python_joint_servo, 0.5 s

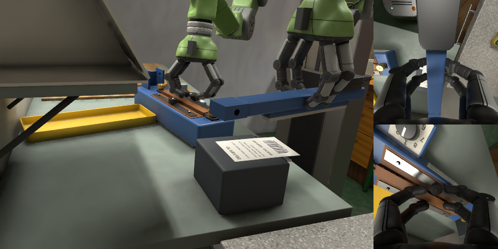R joints -34 13 28 72 134 129 40, 508 93 74, 13 10 -99, -61 79 0, 28, tips 18 -22 131, 18 22 131, -18 21 130, -18 -21 131. L joints 26 -7 80 40 119 149 2, 483 396 160, 0 0 -100, 1 100 0, 29, tips 19 22 146, 18 -22 146, -18 -22 146, -18 22 146. Torso joints 830. Base. Camera 926 731 292, -50 -79 -35, -85 52 5
right.servo_j([-0.592, 0.234, 0.483, 1.248, 2.343, 2.252, 0.697])
right.gripper.move(0.028)
right.move_thumb(0.018, -0.022, 0.131)
right.move_index(0.018, 0.022, 0.131)
right.move_middle(-0.018, 0.021, 0.130)
right.move_ring(-0.018, -0.021, 0.131)
left.servo_j([0.458, -0.122, 1.397, 0.705, 2.074, 2.607, 0.036])
left.gripper.move(0.029)
left.move_thumb(0.019, 0.022, 0.146)
left.move_index(0.018, -0.022, 0.146)
left.move_middle(-0.018, -0.022, 0.146)
left.move_ring(-0.018, 0.022, 0.146)
torso.move(0.830)
base.move(0.000, 0.000, 0.000)

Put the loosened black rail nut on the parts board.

right.servo_j([-0.645, 0.322, 0.387, 1.245, 2.058, 2.404, 1.761])
right.gripper.move(0.018)
right.move_thumb(0.018, -0.017, 0.131)
right.move_index(0.018, 0.017, 0.131)
right.move_middle(-0.018, 0.016, 0.130)
right.move_ring(-0.018, -0.016, 0.131)
left.servo_j([0.458, -0.123, 1.401, 0.704, 2.072, 2.610, 0.035])
left.gripper.move(0.014)
left.move_thumb(0.019, -0.010, 0.131)
left.move_index(0.019, 0.024, 0.115)
left.move_middle(-0.017, 0.023, 0.116)
left.move_ring(-0.017, -0.023, 0.120)
